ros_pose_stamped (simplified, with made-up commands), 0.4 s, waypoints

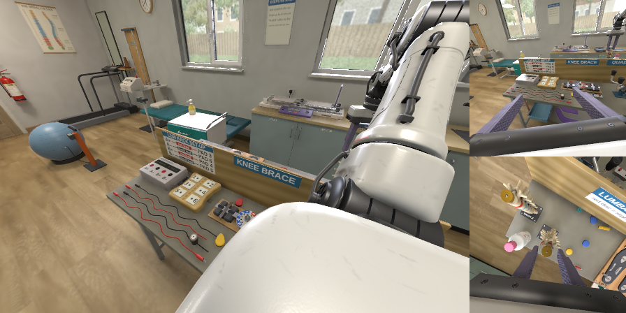R -2 -782 271, -1 0 -100, 93 36 -1, 50. L 403 69 321, 30 -89 -35, -94 -34 6, 128. Base. Head -58 34. Camera 117 -75 598, 44 -70 -56, -85 -53 0
right_pose: {position: {x: -0.0025, y: -0.7817, z: 0.2709}, orientation: {x: -0.564, y: -0.826, z: 0.003, w: 0.002}}
right_gripper: {position: 0.0501}
left_pose: {position: {x: 0.4033, y: 0.0694, z: 0.3214}, orientation: {x: 0.681, y: -0.457, z: 0.453, w: 0.348}}
left_gripper: {position: 0.1280}
base: {forward: 0.0000, left: 0.0000, turn_left: 0.000}
head: {pan: -1.013, tilt: 0.594}

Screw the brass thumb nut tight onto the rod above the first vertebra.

right_pose: {position: {x: -0.0018, y: -0.7815, z: 0.2830}, orientation: {x: -0.547, y: -0.837, z: 0.001, w: 0.001}}
left_pose: {position: {x: 0.4034, y: 0.0692, z: 0.3215}, orientation: {x: 0.681, y: -0.457, z: 0.454, w: 0.348}}
base: {forward: 0.0003, left: 0.0000, turn_left: 0.000}
head: {pan: -1.011, tilt: 0.595}
